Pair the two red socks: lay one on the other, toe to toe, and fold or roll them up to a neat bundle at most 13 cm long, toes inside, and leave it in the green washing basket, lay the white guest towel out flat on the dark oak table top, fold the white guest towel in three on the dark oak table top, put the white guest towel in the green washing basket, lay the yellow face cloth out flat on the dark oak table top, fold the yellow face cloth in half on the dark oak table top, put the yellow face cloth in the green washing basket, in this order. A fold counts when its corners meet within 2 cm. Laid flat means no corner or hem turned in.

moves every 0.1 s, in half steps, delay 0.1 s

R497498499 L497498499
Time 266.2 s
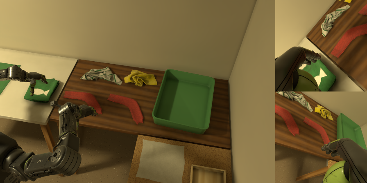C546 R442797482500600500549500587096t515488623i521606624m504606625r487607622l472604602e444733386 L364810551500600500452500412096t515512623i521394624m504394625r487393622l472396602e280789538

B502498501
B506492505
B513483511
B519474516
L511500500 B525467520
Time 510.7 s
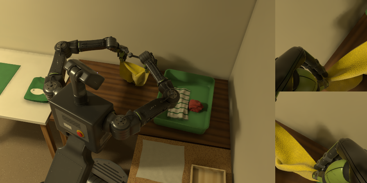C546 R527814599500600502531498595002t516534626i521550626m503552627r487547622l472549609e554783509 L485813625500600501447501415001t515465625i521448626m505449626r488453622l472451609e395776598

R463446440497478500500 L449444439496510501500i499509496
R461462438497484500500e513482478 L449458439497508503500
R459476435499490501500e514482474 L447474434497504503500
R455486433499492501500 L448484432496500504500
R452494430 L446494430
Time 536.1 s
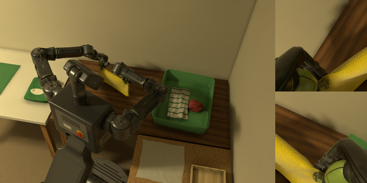C546 R493833594500600499556501583004t515532625i520550625m504552627r487547622l472549609e539787524 L451833628500600500435500424003t514467625i521449626m503449627r487453621l473451610e361783590

R453444534501516501500e431460540 L478442562501512499500m501507497
R453446534500516500500e428444534 L476444561501514501500e510484505
R453446534501516499500e423434528 L476444561501514501500e511480506
R454444535501516499500e421438522 L478444562501512499500
R457452533500514500500e417456520 L478450557500512500500
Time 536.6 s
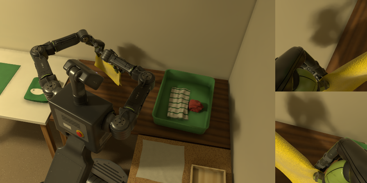C546 R480818604500600500568500573004t514532625i520550625m504553627r487547622l472549609e520774534 L445818645500600500426500432003t515467625i521449626m503449627r487453621l473451610e362779590

R472466520500508500500e445478511 L487464533
Re480496504 L497488508
L501496499503500500500
hold
hold
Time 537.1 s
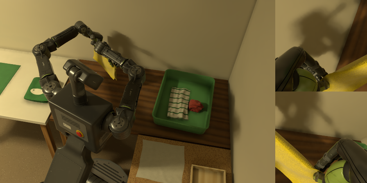C546 R473812609500600500573500569004t514533625i520550625m504553627r487547622l472549609e510768536 L442811654500600500423500437003t515467626i521449626m503450627r487453621l473451610e366777592

hold
L497498497
R500498494 L497498497
hold
hold
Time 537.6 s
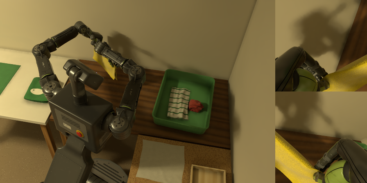C546 R473812609500600500573500569004t514533625i520550625m504553627r487547622l472549609e510768536 L441812654500600500423500437003t515467626i521449626m503450627r487453621l473451610e365777592

hold
hold
hold
hold
hold
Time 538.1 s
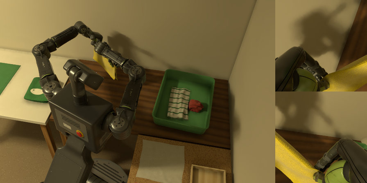C546 R473812609500600500573500569004t514533625i520550625m504553627r487547622l472549609e510768536 L441812654500600500423500437003t515467626i521449626m503450627r487453621l473451610e365778592

hold
hold
B500500494
B500501484
B501502472
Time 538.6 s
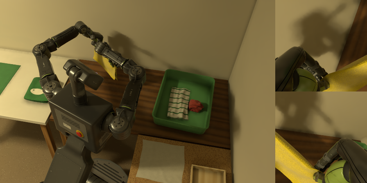C546 R475812608500600500574500568004t514533625i520550625m504553627r487547622l472549609e510768536 L443812654500600500422501437003t515467626i521449626m503450627r487453621l473451610e366778592

B501503461
B501504451
B501504442
B502505435
B502505429
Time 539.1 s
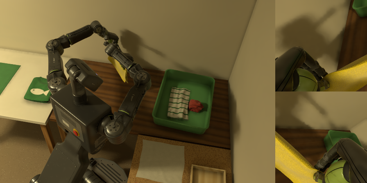C546 R495812601500600500584500554004t513533625i520550625m504553627r487547622l472549609e517768525 L472812652500600500412500452003t516467626i521449626m503450627r487453621l473451610e383778603

B502505425
B502505422
B502506421
B502506423
B502505425
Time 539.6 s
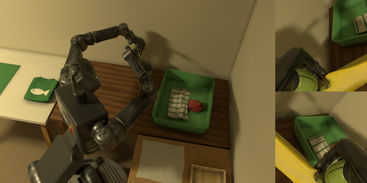C546 R526812583500600500596500527003t513533625i520550625m504553627r487547622l472549609e524768504 L518812637500600500402500479002t517467626i521449626m503450627r487453621l473451610e418777616

B502505431
B502505437
B501504444
B501503454
B501502464
